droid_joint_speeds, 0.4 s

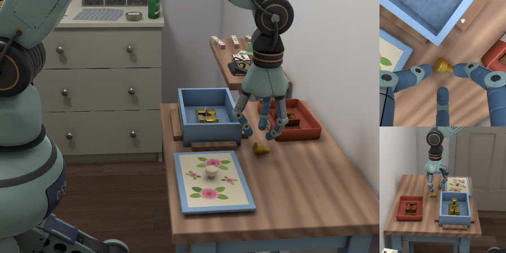R joints 0 20 97 0 51 -15, 483 -5 60, 0 0 -100, 97 24 0, 34, tips 0 -25 146, 22 12 147, -21 12 146. Torso joints 149. Base. Camera 346 -911 541, -1 88 -47, 100 3 2

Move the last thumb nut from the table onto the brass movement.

[-0.01, 0.05, 0.03, -0.03, -0.08, 0.09, 0.76, 0.000, 0.000, 0.000, 0.000, 0.000, 0.000, 0.000, 0.000, 0.000, 0.000, 0.000, 0.000, 0.000]
